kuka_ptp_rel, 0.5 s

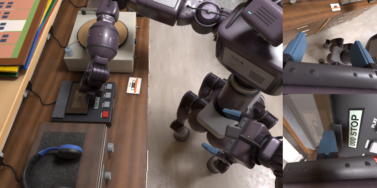R joints 86 87 -82 107 63 -68 6, 671 -431 87, 31 -30 -91, -64 64 -42, 0. L joints 74 50 -10 120 -73 85 8, 554 90 379, -5 -81 -58, -94 -17 31, 94. Torso joints 154. Camera 853 118 892, -38 -41 -83, -73 68 0

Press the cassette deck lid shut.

R: PTP_REL {A1 4.75, A2 4.69, A3 4.44, A4 11.32, A5 4.77, A6 -9.54, A7 3.34}
R: GRIP(43.0)
L: PTP_REL {A1 -0.06, A2 0.01, A3 0.01, A4 0.03, A5 0.01, A6 -0.01, A7 -0.01}
